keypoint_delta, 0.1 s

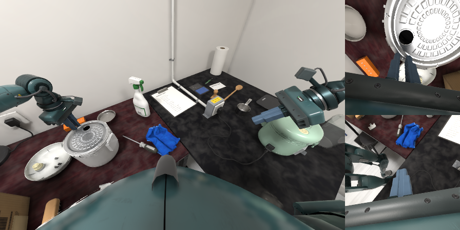R 274 284 239, -70 71 8, 13 1 99, 0. L -440 413 315, -2 100 0, -3 0 -100, 12. Base. Head -2 47. Camera 579, 0 74 68, 100 0 0

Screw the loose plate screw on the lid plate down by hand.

R500500500499500496501500504 L500500500515501502485500496 B500500500
